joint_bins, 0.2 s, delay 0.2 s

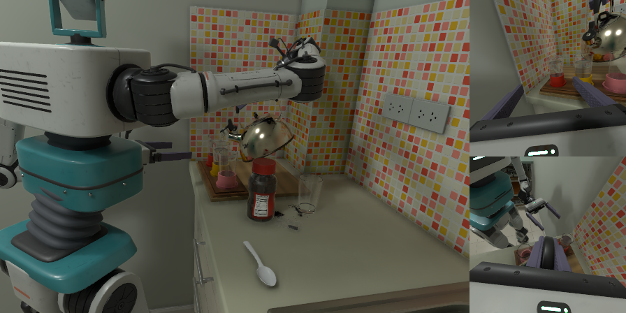R joints 100 47 -87 66 -40 98 -80, 494 -191 283, -24 70 -67, 95 32 0, 21. L joints -6 26 -49 131 133 42 55, 436 26 98, 92 -36 -13, -36 -93 -1, 128. Torso joints 386. Base. Camera -403 -654 437, 84 45 -32, 48 -87 5

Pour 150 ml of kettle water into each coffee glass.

128 133 128 128 129 141 118 0 128 128 128 128 128 128 128 255 128 128 128 128
